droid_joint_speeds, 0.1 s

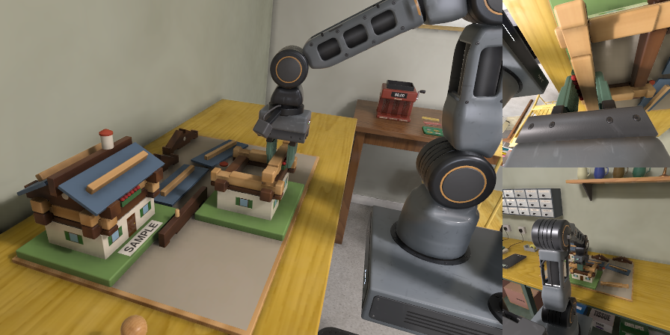R joints -8 -1 122 0 59 -82, 393 48 986, 0 0 -100, 100 1 0, 30. Torso joints 438. Base. Camera 254 710 1289, 26 -86 -44, -95 -32 6

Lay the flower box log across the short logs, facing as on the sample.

[0.00, 0.03, 0.04, 0.00, -0.07, 0.00, 1.00, 0.000, 0.000, 0.000, 0.00]
